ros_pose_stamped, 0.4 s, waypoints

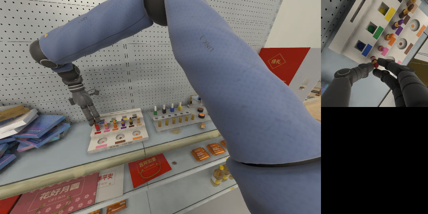R 707 169 106, -6 -11 -99, -86 -50 11, 1, tips 0 -13 175, 15 16 178, -15 6 175. Base. Head -18 28. Camera 143 -30 451, 84 -27 -47, -31 -95 0
pose: {position: {x: 0.7071, y: 0.1690, z: 0.1063}, orientation: {x: 0.867, y: -0.494, z: 0.000, w: 0.066}}
gripper: {position: 0.0007}
thumb: {thumb_x: 0.0000, thumb_y: -0.0126, thumb_z: 0.1754}
index: {index_x: 0.0152, index_y: 0.0155, index_z: 0.1781}
middle: {middle_x: -0.0152, middle_y: 0.0057, middle_z: 0.1749}
base: {forward: 0.0000, left: 0.0000, turn_left: 0.000}
head: {pan: -0.316, tilt: 0.487}

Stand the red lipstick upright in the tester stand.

pose: {position: {x: 0.7080, y: 0.1695, z: 0.1008}, orientation: {x: 0.867, y: -0.494, z: 0.000, w: 0.066}}
gripper: {position: 0.0000}
thumb: {thumb_x: 0.0000, thumb_y: -0.0056, thumb_z: 0.1734}
index: {index_x: 0.0152, index_y: 0.0015, index_z: 0.1731}
middle: {middle_x: -0.0152, middle_y: 0.0061, middle_z: 0.1750}
base: {forward: 0.0000, left: 0.0002, turn_left: 0.000}
